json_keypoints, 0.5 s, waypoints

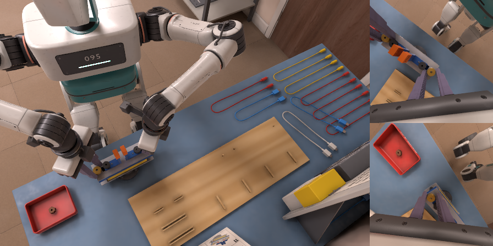R 454 -83 107, 9 13 -99, -83 56 0, 29. L 429 91 109, -9 -13 -99, -83 55 1, 29. Base. Camera 759 33 923, -40 22 -89, 34 94 8
{"right": {"points": [444.2, -99.0, 226.0, 474.8, -97.1, 107.4, 434.2, -69.6, 107.5]}, "left": {"points": [440.4, 105.6, 227.2, 408.9, 104.1, 108.9, 449.7, 77.0, 108.5]}, "base": [0.0, 0.0, 0.000]}

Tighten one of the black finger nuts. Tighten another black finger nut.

{"right": {"points": [448.3, -101.1, 233.3, 479.3, -94.1, 114.7, 431.5, -73.5, 114.9]}, "left": {"points": [436.0, 106.7, 234.0, 404.9, 100.8, 115.4, 452.6, 80.2, 115.3]}, "base": [-0.1, 0.0, 0.000]}
